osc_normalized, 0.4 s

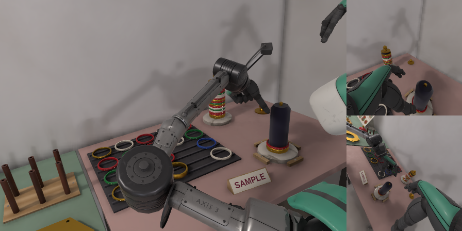R 420 -198 365, 0 -1 -100, 87 50 -1, 96, tips 15 -12 123, 21 106 124, 4 106 125, -13 107 122, -28 104 102. L 548 -20 189, -12 -58 -80, -95 30 -7, 85, tips 15 3 124, 24 -97 125, 6 -97 126, -10 -41 66, -21 -39 59. Base. Camera -43 504 507, 84 -35 -41, -41 -91 -9

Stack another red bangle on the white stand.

[0.000, 0.000, 0.000, 0.000, 0.000, 0.000, -1.00, 0.000, 0.000, 0.000, 0.000, 0.000, 0.000, 0.000, 0.000, 0.000, 0.000, 0.000, 0.000, 0.000, 0.000, 0.000, 0.222, 0.499, -0.200, 0.017, -0.006, 0.365, -0.78, 0.000, 0.000, 0.000, 0.000, 0.000, 0.000, 0.000, 0.000, 0.000, 0.000, 0.000, 0.000, 0.000, 0.000, 0.000, 0.000, 0.000, 0.000]
